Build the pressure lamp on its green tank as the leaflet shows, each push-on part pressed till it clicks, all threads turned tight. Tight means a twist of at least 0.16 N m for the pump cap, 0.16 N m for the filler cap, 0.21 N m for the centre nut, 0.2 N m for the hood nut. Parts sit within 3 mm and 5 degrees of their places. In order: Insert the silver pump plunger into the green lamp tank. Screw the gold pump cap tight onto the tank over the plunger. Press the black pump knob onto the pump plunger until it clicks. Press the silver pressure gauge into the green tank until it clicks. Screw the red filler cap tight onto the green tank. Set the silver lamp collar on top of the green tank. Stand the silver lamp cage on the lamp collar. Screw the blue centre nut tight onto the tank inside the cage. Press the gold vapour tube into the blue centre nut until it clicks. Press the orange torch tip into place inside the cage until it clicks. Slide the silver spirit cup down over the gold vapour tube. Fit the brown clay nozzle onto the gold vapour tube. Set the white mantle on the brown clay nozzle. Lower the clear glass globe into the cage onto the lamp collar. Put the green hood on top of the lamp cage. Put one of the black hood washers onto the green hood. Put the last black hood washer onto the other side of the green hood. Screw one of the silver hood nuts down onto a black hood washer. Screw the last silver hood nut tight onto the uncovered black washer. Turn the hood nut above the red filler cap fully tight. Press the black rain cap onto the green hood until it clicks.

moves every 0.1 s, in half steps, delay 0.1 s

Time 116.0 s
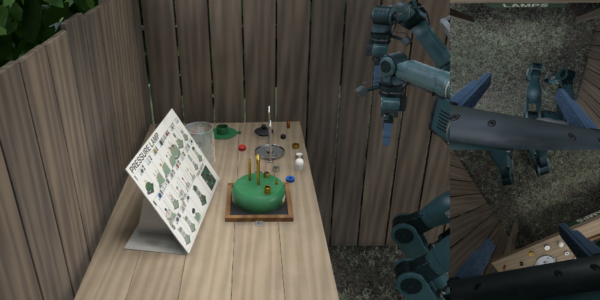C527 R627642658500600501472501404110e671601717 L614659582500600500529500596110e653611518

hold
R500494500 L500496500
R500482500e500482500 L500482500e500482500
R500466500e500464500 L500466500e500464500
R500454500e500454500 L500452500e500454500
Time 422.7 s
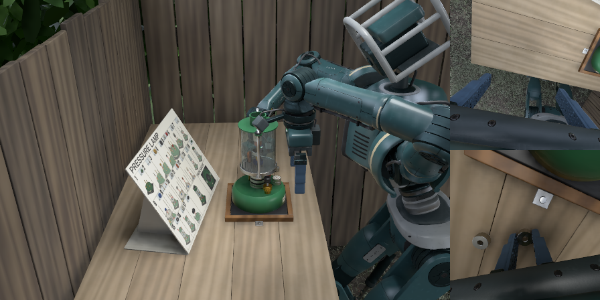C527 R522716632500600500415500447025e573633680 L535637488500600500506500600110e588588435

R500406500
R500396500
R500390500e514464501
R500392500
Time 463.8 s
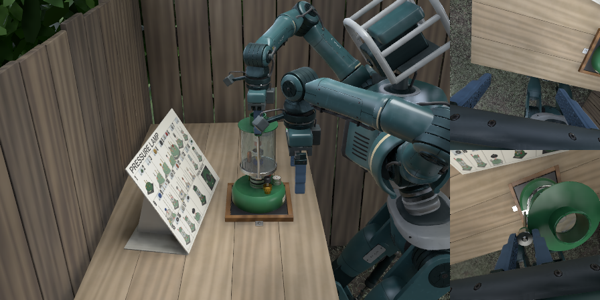C527 R519646570500600501526499597025e557580634 L535637489500600500506500600110e588589435

R497498498500606500500
R497498500500566500500
hold
hold
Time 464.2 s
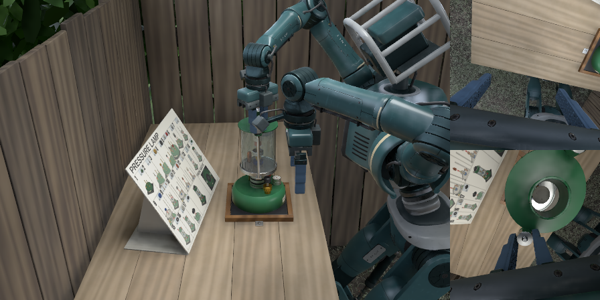C527 R519646570500600501582500557025e562575629 L535637488500600500506500600110e588589435

hold
R498498499502454501510
R498498499502408501504e480522520
R497498500500388500500
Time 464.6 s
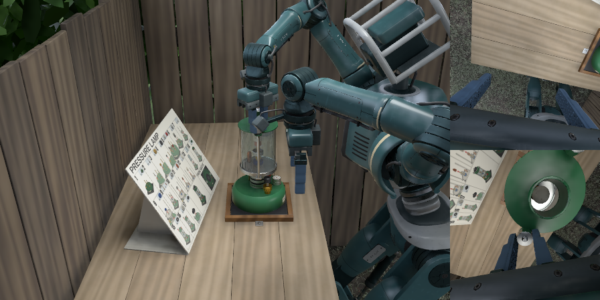C527 R519646570500600501576499565026e561576630 L535637488500600500506500600110e588589435

R499500502500388500500
R500502500500388500500e475530519
R500502500501388498500
R500500500501388498500
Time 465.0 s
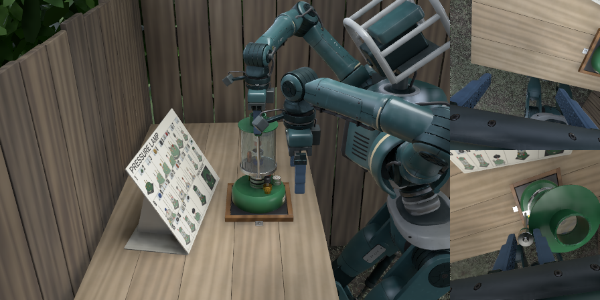C527 R518645570499600501502499600029e556582635 L535637488500600500506500600110e588589435

R502500501500388500500
R502500501500388500500e483528512
R500500500501388498500
R498500499501388498500
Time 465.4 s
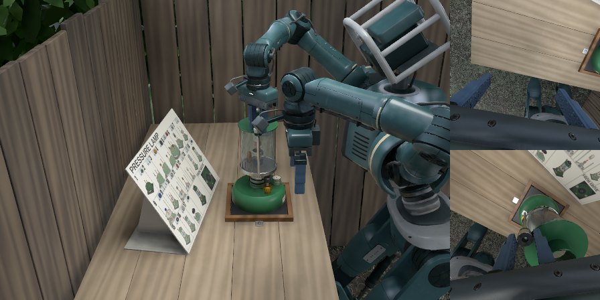C527 R518645570499600501421498561029e550591638 L535638488500600500506500600110e588589435

R500502500500388500500e484526508
R502502501500390500500
R502500501501390498500
R500500500501388498500e483526502
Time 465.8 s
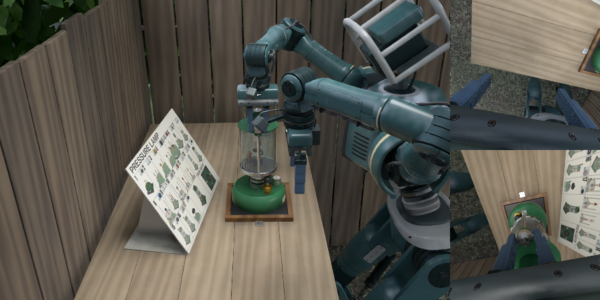C527 R518645570499600501400499493029e547595639 L535637488500600500506500600110e588589435

R498500499501388498500
R500500500501390498500
R500502500501390498500e489524501
R500502500498388499500
